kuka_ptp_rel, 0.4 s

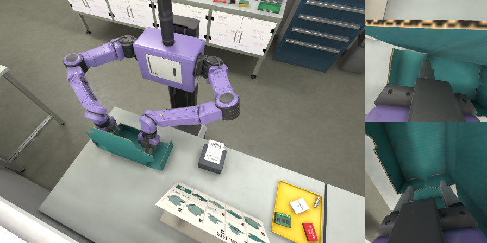R joints 94 41 85 99 -54 -105 -1, 511 -148 86, 1 0 -100, 100 3 1, 69. L joints 107 33 69 109 -83 -81 105, 540 84 88, 44 1 -90, 3 -100 0, 0. Torso joints 698. Base. Camera 774 388 958, -47 -21 -86, -38 93 -2

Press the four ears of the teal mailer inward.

R: PTP_REL {A1 0.07, A2 -0.04, A3 -0.06, A4 -0.03, A5 0.04, A6 0.02, A7 -0.01}
R: GRIP(70.0)
L: PTP_REL {A1 1.51, A2 0.99, A3 0.62, A4 1.00, A5 1.65, A6 -0.49, A7 -0.24}
